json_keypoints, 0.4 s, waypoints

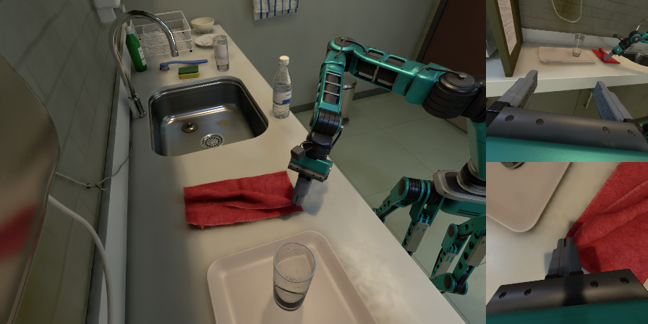R 307 -539 39, 52 -16 -84, -29 -96 -1, 2. L 431 115 179, 30 -95 -11, -95 -30 -5, 94. Camera 748 -523 592, -68 -25 -69, -30 95 -5
{"right": {"points": [244.2, -520.7, 139.5, 310.1, -528.8, 39.0, 303.8, -549.7, 38.9]}, "left": {"points": [395.0, 228.6, 192.9, 376.6, 98.1, 176.7, 485.4, 131.9, 182.0]}}

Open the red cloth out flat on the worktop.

{"right": {"points": [206.5, -555.0, 248.5, 261.5, -592.0, 147.7, 244.5, -609.2, 147.7]}, "left": {"points": [395.1, 228.6, 193.0, 376.7, 98.0, 176.9, 485.4, 131.8, 182.1]}}
